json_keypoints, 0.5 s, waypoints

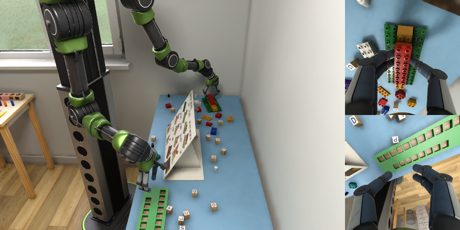R 358 -266 907, 0 0 -100, 0 -100 0, 43, tips 0 -31 145, 12 30 147, -12 30 147. L 299 706 789, -5 -2 -100, 85 52 -5, 25, tips 0 21 144, 12 -21 146, -12 -21 147. Base. Camera 783 -926 1693, -37 77 -53, 91 41 -3
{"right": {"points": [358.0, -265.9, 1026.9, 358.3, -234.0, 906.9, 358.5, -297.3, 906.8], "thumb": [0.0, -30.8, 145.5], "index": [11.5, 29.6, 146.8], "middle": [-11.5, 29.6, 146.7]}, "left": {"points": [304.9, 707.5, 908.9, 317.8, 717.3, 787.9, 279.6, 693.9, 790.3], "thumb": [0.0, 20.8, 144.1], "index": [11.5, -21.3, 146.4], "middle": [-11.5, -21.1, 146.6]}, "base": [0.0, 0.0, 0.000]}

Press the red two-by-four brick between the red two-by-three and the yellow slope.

{"right": {"points": [358.0, -265.8, 1026.9, 358.2, -233.4, 906.9, 358.4, -297.6, 906.8], "thumb": [0.0, -31.1, 145.5], "index": [11.5, 30.5, 147.0], "middle": [-11.5, 30.5, 147.0]}, "left": {"points": [305.2, 707.9, 908.1, 323.4, 720.9, 786.8, 274.4, 691.0, 789.8], "thumb": [0.0, 28.3, 144.5], "index": [11.5, -28.5, 146.8], "middle": [-11.5, -29.3, 146.9]}}
